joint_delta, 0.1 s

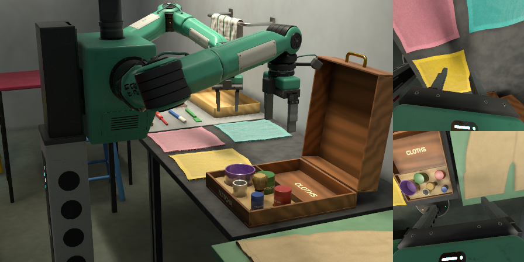R joints 40 106 -24 120 -71 98 -157, 364 -513 314, 0 0 -100, 0 -100 0, 110. L joints 109 36 -110 116 -80 74 -39, 495 121 175, 0 -2 -100, 90 -43 1, 55. Torso joints 596. Base. Camera -320 -1751 732, 33 89 -30, 94 -35 -1

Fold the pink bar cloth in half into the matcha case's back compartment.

R500500500500499500500500 L509573482543484504517498 B500500500
